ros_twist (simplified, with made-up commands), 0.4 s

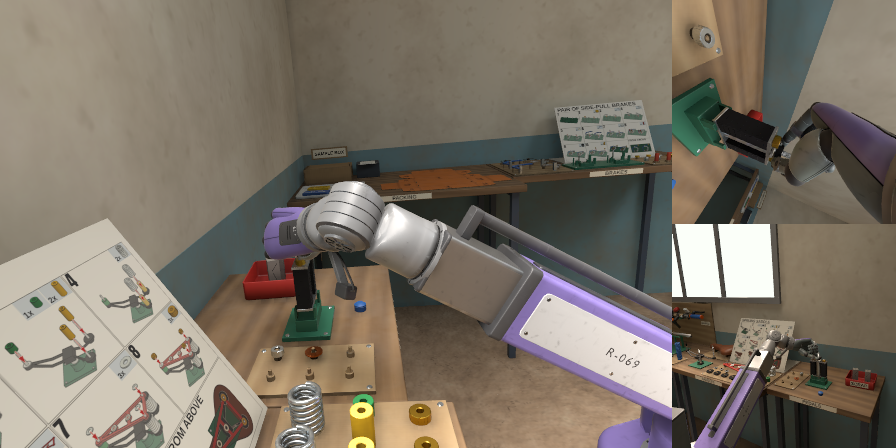R 555 -308 959, -33 -84 -43, 93 -36 0, 0, tips 13 31 122, 16 61 122, 7 32 74, -8 28 68, -16 30 59. Base. Camera 632 365 1181, -20 -94 -26, -97 23 -9

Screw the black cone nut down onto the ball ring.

twist: {linear: {x: -0.001, y: -0.003, z: 0.000}, angular: {x: 0.00, y: -0.01, z: -0.01}}
gripper: {position: 0.000}
thumb: {thumb_x: 0.000, thumb_y: 0.000, thumb_z: 0.000}
index: {index_x: 0.000, index_y: 0.000, index_z: 0.000}
middle: {middle_x: 0.000, middle_y: 0.002, middle_z: -0.009}
ring: {ring_x: 0.001, ring_y: 0.000, ring_z: -0.007}
little: {little_x: -0.003, little_y: 0.002, little_z: -0.005}
cmd_vel: {linear: {x: 0.000, y: 0.000}, angular: {z: 0.000}}
